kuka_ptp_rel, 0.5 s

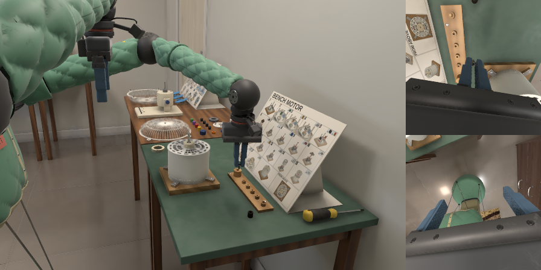R joints 127 54 -86 132 -51 100 -98, 453 -183 369, 0 0 -100, 0 -100 0, 110. L joints 108 13 -107 84 108 -79 -33, 824 -112 122, 0 0 -100, -99 17 0, 8. Torso joints 515. Camera 512 -947 540, 21 91 -35, 98 -22 3

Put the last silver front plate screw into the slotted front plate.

R: PTP_REL {A1 -0.05, A2 0.04, A3 -0.03, A4 0.04, A5 -0.06, A6 -0.03, A7 -0.02}
L: PTP_REL {A1 4.33, A2 3.99, A3 -1.73, A4 8.29, A5 2.13, A6 1.88, A7 23.73}
L: GRIP(0.0)
